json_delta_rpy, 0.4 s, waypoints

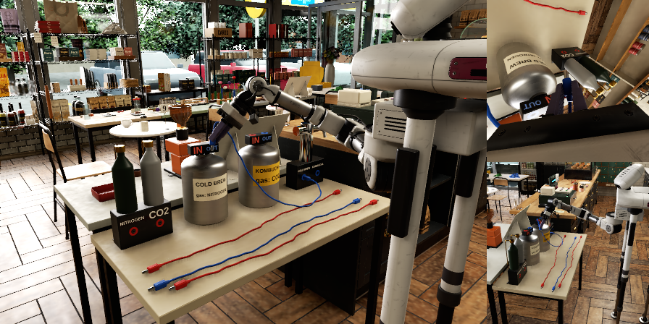R 792 143 337, 30 58 -76, -37 80 47, 16. Base. Camera -198 815 614, 75 -60 -29, -63 -78 -1

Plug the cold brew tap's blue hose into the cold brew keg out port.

{"arm": {"position": {"x": 72.1, "y": -42.0, "z": 27.5}, "rotation": {"roll": -14.5, "pitch": -14.6, "yaw": -18.8}, "grip": 0.00}, "base": {"forward": -0.2, "left": 0.0, "turn_left": 0.0}}
